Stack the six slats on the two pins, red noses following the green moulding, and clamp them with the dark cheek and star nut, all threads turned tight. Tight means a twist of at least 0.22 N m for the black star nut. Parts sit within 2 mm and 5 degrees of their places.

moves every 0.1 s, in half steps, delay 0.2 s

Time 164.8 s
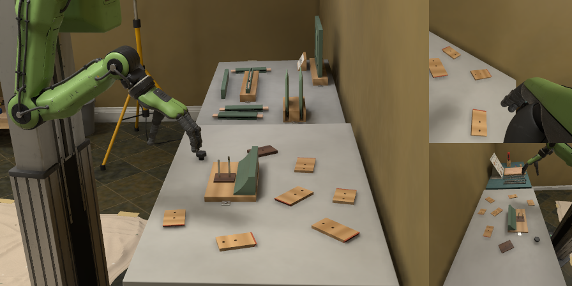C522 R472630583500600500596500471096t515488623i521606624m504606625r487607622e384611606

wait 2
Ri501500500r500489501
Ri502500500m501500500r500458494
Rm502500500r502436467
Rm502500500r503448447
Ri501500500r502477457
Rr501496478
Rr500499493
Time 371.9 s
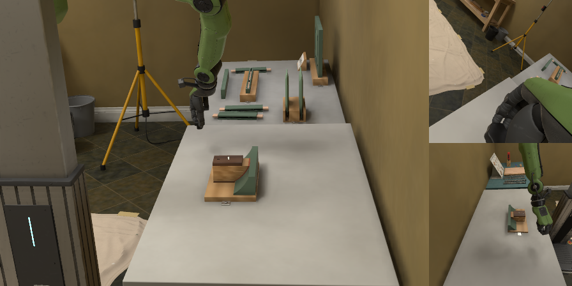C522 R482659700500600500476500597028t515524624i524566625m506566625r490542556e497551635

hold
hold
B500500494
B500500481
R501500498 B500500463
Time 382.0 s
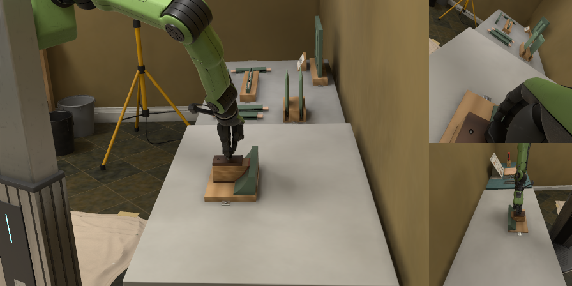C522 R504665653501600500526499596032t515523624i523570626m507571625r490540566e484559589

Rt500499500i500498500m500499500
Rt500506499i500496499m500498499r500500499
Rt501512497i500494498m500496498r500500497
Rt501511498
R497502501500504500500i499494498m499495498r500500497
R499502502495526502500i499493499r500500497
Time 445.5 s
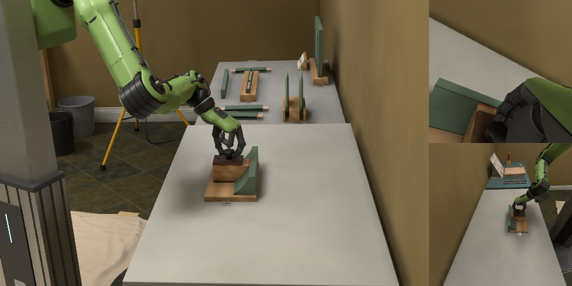C522 R504666653500600501584501445027t513526624i524568625m506568625r490542556e454609601

hold
hold
Rt504514497i499493498r500501499
hold
Rt503510498i499495499m500496499r500501500
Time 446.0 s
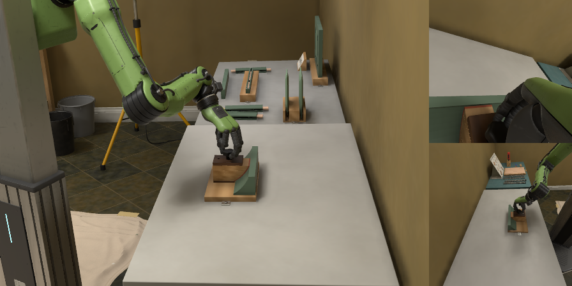C522 R504666653500600500567500426027t513526624i524568625m506568625r490542556e454611605

R502500501500498500500t501504499i500499500m500499500r500500501
R502500501500496500500t499500500i500501500m500501500r500499501
R500502500500494500500t500498500i500503500m500503500
R500502500500486500500t500498500i500504500m500504500
R501500498500458500500
R501500498500424500500m500501500
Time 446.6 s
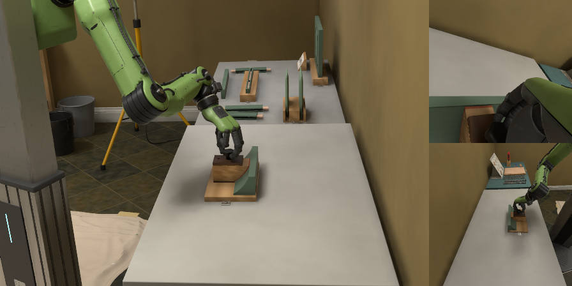C522 R504667653500600500570500428032t513523624i523570625m506569625r490542556e454610604

R500500500499400497500
R498500499500386496500
R498500499500382496500t499501499
R499500502500382500500
R500502504498382504500
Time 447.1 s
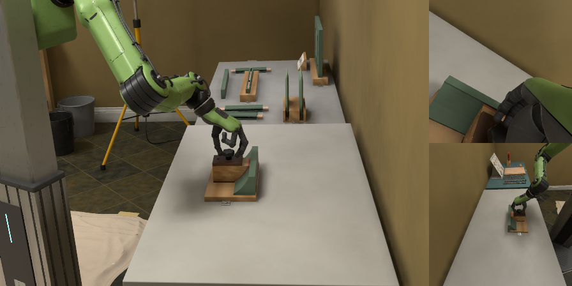C522 R504666653502600500600498497036t514521624i524572625m506571625r490542556e461590584

R498502504497384505500
R498502504500390504500
R497498501502400501500r500500501
R496496498504424495500t501499501m500501500r500499505
R497498496505450494500
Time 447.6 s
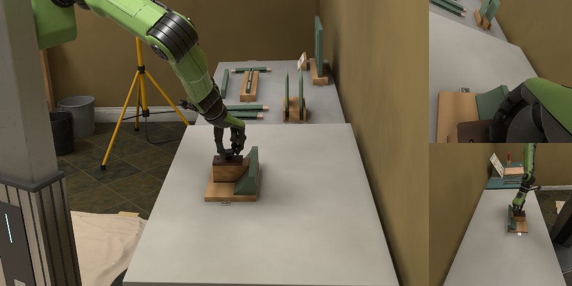C522 R504667653500600500555500583035t513522624i524572625m506571625r490542556e480563586

R499500497504474495500r500499506
Rt501500500r500499505
hold
hold
Rr500500501
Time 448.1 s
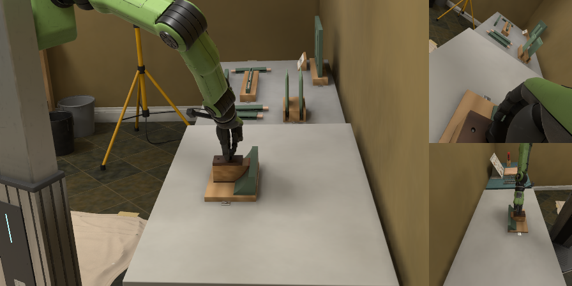C522 R504667653504600503526496597037t514521624i524572625m506572625r490540564e481562587

Rt500504500i500496500m500497500
Rt500505500i500495500m500496500
Ri500495500m500496500
Rt500504500i500499500m500496500
Rt500499500m500496500
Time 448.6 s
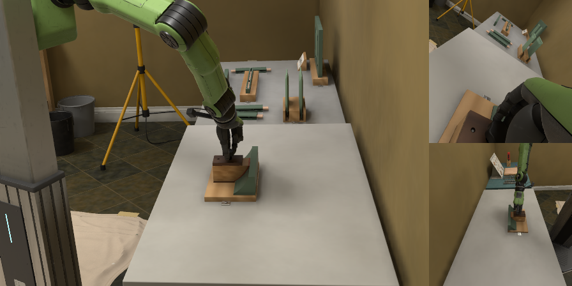C522 R504667653504600503526496596030t515524625i524569626m506569625r490540566e481562587

Rt501506498i500496499m500498499
Rt502519494i499490497m500493497r500500498
Rt503531490i498484496m500488495r500500497
Rt504532488i498483495m500486494
R499498502t504531489r500500497
R499498502500502500500r500500497
R499500502498514504500i497483495
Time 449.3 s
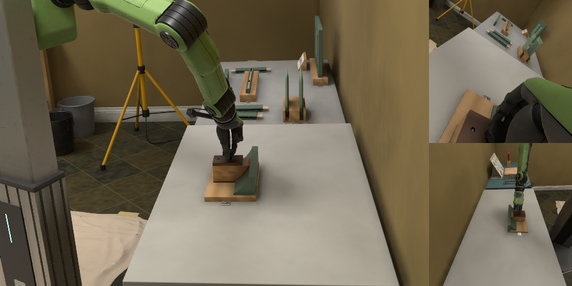C522 R504667653503600503526496596026t515527624i525568625m507567625r490540563e481562587

R499500502497528507500r500501497
R499498502495536506500
R501498503494538504500
R502500501497536501500t506531488r500501498
R500500500498536499500
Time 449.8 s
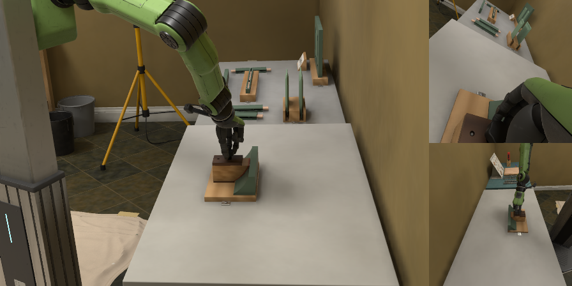C522 R504667653499600499548501588026t513527624i524567625m507567624r490541559e481562586

R499500497500538500500
R500500500500538500500r500501498
R500500500501536498500
R500500500501536498500
R500500500503536499500
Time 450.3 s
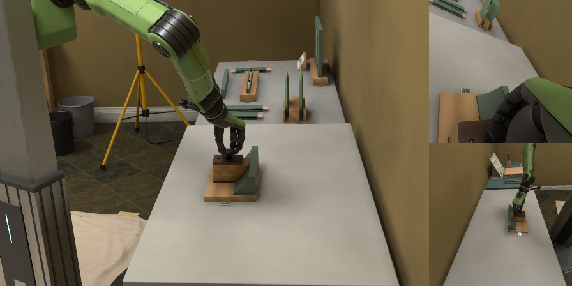C522 R504667653500600499574501568026t514526624i524567625m507567624r490543556e476568583

R501500498501536498500
R500500500501538498500
R498500499501538498500
R500500500501536498500
R499500502501536498500t508531488m499486495
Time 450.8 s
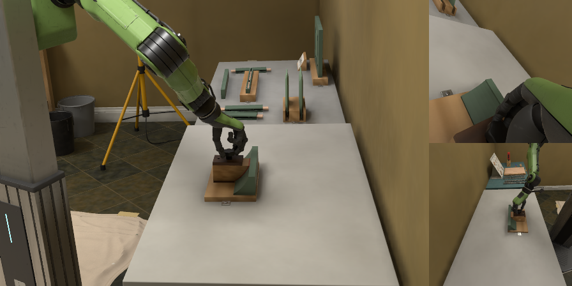C522 R504667653501600501592499540026t513527624i524567625m507567624r490543555e468578582

R499500502500538500500
R499500502500538500500
R501500503500536500500
R502500501500536500500
R502500501499536502500
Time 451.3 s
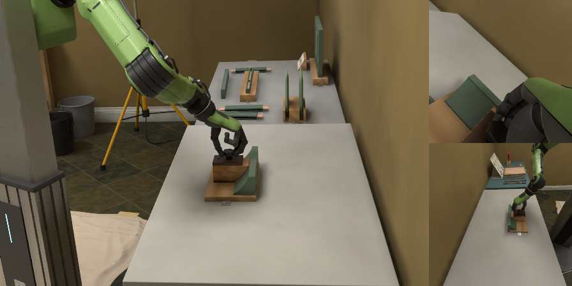C522 R504667653501600501600498508025t513527624i524567625m506567624r490543555e461590584

R502500501499536502500
R502500501499524502500
hold
hold
R502500501500512500500t510531488
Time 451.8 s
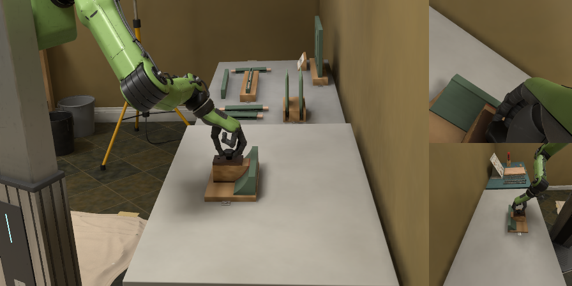C522 R504667653501600500599499485025t513527624i524567625m506567625r490543555e457597588

R502500501499524502500
R502500501499530502500
R502500501500530500500
R502500501502530501500
R502500501502530501500
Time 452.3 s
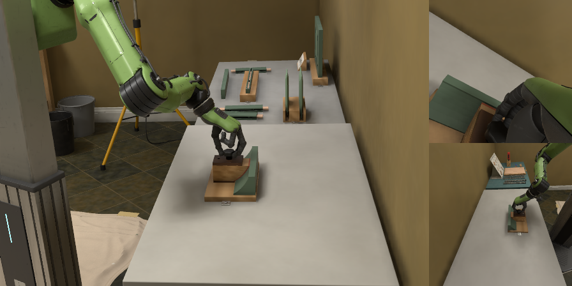C522 R504667653500600500595500468025t513526624i524567625m506566624r490543555e455602592

R502500501500530500500t511532488
R502500501499532502500
R502500501500532500500
R502500501500530500500
R502500501500530500500
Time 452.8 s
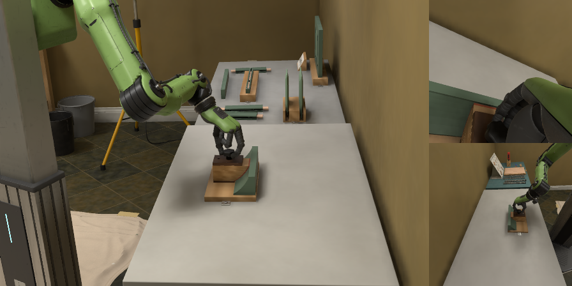C522 R504667653500600500583501445025t513526624i525567625m506566624r490543555e454607599

R502500501500532500500
R502500501500532500500t512532487i497483494
R502500501498530499500
R502500501498520499500
Rt514532487
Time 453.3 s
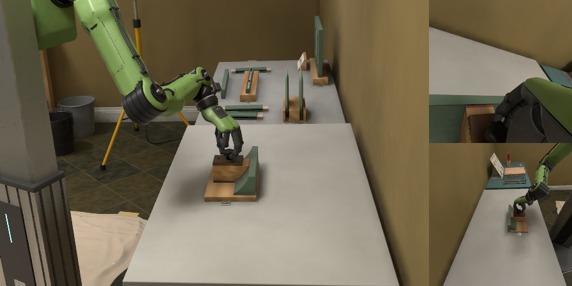C522 R504667653500600500567500425025t512527624i525566625m506566624r490543555e454612605

hold
hold
Rt508517496i497491498m500493498
Rt499500500i500499500m500500501
Rt500498500i500501500m500501500
Rt501498500i500503500m500503500
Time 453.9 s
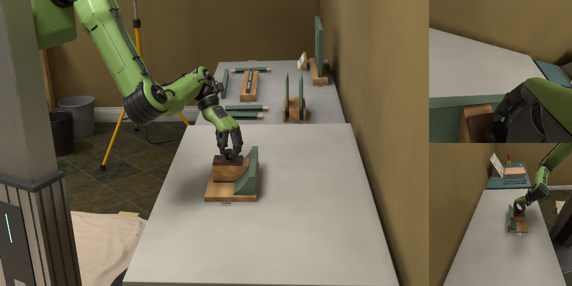C522 R504667653500600500564500423026t511526624i525567625m506567625r490543555e454612606

Rt501498500i500504500m500504500
Rt503496500i500505500m500506500r500499503
Rt504496500i499503500m500503500r500498506
Rt505498500r500498508
Rt502500500r500498506
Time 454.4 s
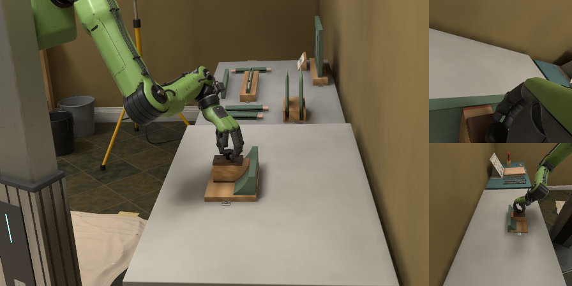C522 R504667653500600500564500423036t512521624i526571625m506572625r490542557e454612607

Rt501502500i499500500r500499504
Rr500500503
hold
hold
R499474502499500497500t500491500i500509500m500509500
R500446504496498494500t500484500i500516500m500516500
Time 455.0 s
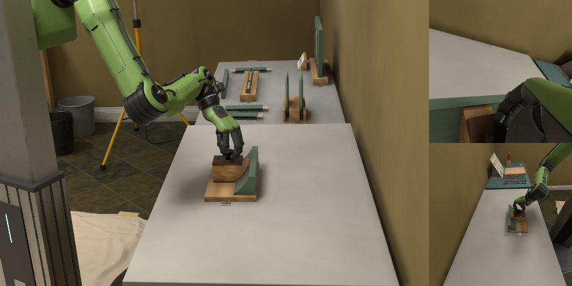C522 R504667653500600500564500423036t515521624i524572625m506572625r490540566e454612607

R501434512499496493500t500486500
R501438522504492491500m500508500
R499442530510488489500
R493446534514486489500
R486450535516486490500
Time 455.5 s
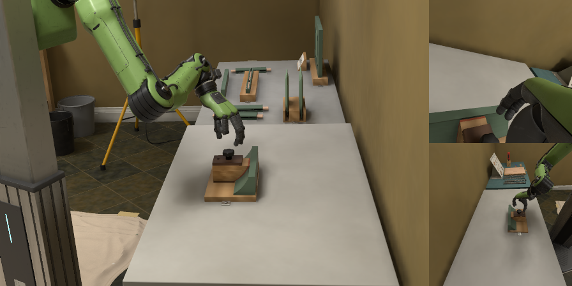C522 R505653656507600501567496426067t515506624i524588625m506588625r490541566e459609605

R479450536518486491500
R472452536519486493500
R468454536519486493500
R465456532518486495500
R466458530518486495500
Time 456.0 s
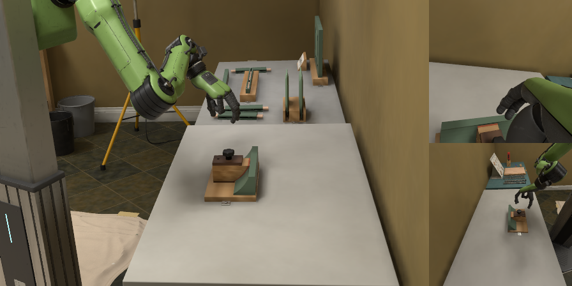C522 R500640666514598517575501434067t515506624i524588625m506588625r490541566e459607603

R471466524515490496500
R479478517512494499500
R489490508
hold
R499500502
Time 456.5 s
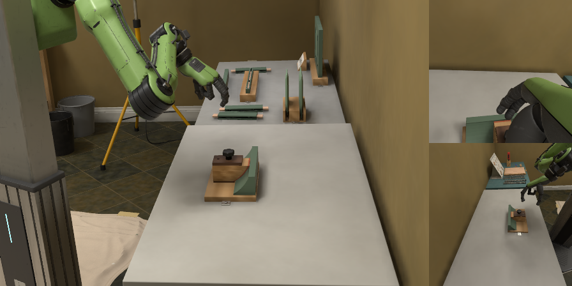C522 R493631673515594531581506442067t515506624i524588625m506588625r490541566e458608603

hold
hold
hold
hold
hold
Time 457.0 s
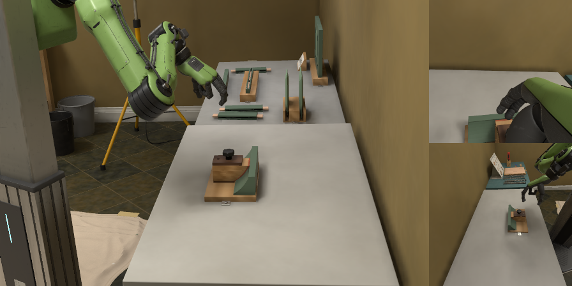C522 R493631673515594531581507442067t515506624i524588625m506588625r490541566e458608603

hold
hold
R500500500
hold
hold
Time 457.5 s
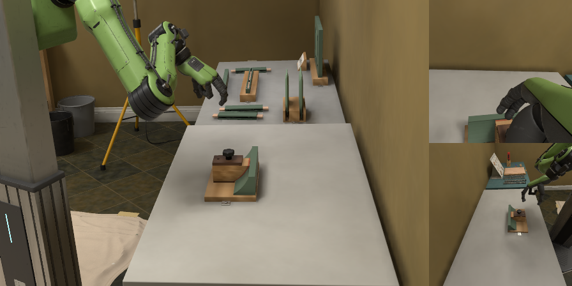C522 R493631673515594531581507442067t515506624i524588625m506588625r490541566e458608603

done
